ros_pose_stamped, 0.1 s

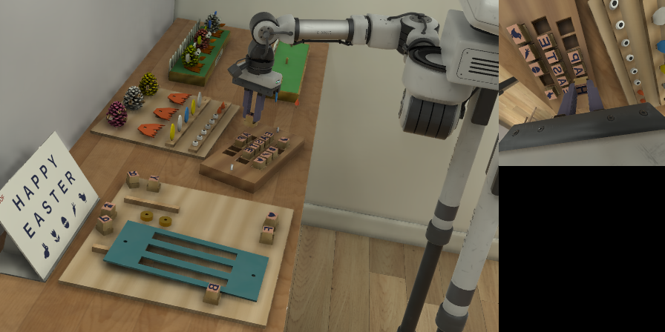R 610 -305 894, 0 0 -100, 92 -38 0, 20. Base. Camera 466 1363 1661, 7 -88 -48, -98 -15 13
pose: {position: {x: 0.6095, y: -0.3050, z: 0.8943}, orientation: {x: 0.831, y: 0.556, z: 0.002, w: 0.000}}
gripper: {position: 0.0197}
base: {forward: 0.0000, left: 0.0000, turn_left: 0.000}

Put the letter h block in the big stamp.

pose: {position: {x: 0.6061, y: -0.3128, z: 0.8733}, orientation: {x: 0.814, y: 0.581, z: 0.002, w: 0.000}}
gripper: {position: 0.0097}
base: {forward: 0.0000, left: -0.0001, turn_left: 0.000}
